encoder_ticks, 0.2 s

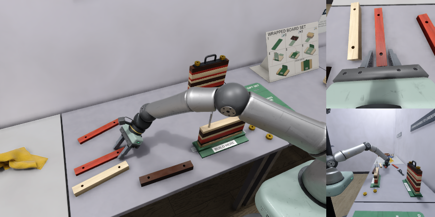R joints -48 67 -12 63 75 46 74, 515 600 20, -9 70 -71, 99 13 0, 46. Torso joints 510. Camera -69 631 777, 68 -28 -68, -39 -92 -1
1505,2808,1917,2770,2902,2570,2891,46,510

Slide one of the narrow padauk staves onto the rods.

1505,2811,1918,2769,2903,2568,2889,46,510
